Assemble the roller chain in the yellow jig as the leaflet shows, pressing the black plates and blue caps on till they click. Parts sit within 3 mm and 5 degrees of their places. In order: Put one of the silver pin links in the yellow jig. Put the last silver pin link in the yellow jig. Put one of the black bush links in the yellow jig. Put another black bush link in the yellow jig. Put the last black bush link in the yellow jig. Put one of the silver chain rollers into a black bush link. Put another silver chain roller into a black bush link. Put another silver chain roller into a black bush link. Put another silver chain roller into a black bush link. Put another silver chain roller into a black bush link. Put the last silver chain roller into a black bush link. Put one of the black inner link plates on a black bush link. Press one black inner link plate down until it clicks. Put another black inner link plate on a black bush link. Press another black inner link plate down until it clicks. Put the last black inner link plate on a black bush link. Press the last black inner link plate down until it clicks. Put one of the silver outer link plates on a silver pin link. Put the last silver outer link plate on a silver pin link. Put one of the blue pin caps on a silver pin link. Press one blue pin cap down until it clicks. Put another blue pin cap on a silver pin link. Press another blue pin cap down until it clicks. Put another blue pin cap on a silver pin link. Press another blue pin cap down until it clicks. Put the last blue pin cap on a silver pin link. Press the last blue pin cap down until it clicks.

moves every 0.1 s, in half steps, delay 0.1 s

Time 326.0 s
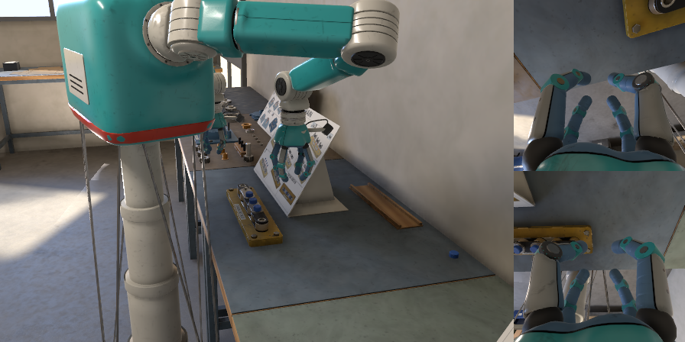C520 R525596526500600500449500414045t500471623i529500623m500529623r471500623e555512468 L465612626500600500570500429034t500523623i523500623m500476623r476500623e422521670

B507555549
B506556541
B505558537
L500498500 B505561533
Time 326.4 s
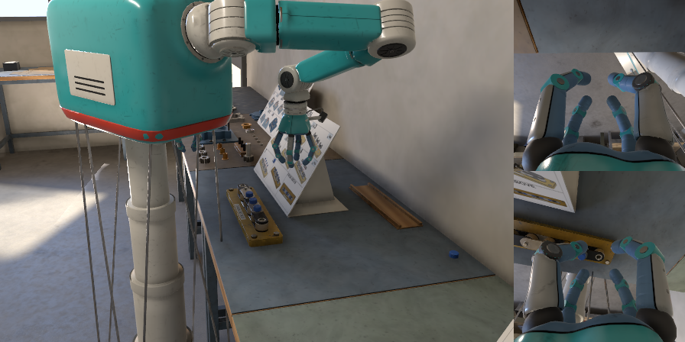C520 R528596550500600500471500404045t500471623i529500623m500529623r471500623e571512501 L445613632500600500585500448034t500523623i523500623m500476623r476500623e392521664

R498498502 B504562530
B503563527
B503565521
B503567515
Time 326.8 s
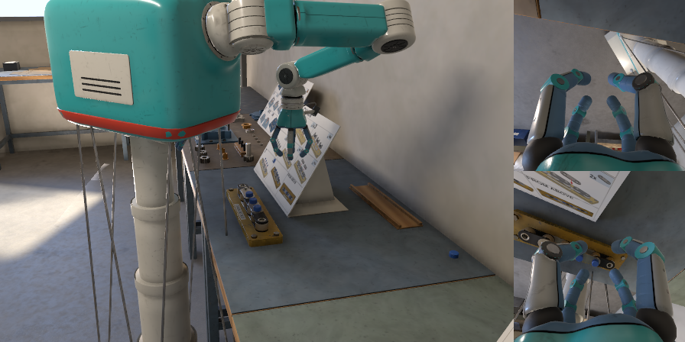C520 R526596565500600500487500401045t500471623i529500623m500529623r471500623e577512523 L432613633500600500592500462034t500523623i523500623m500476623r476500623e375521657

B502568509
L500498500500502500500 B501569504
B501569504
B500569508
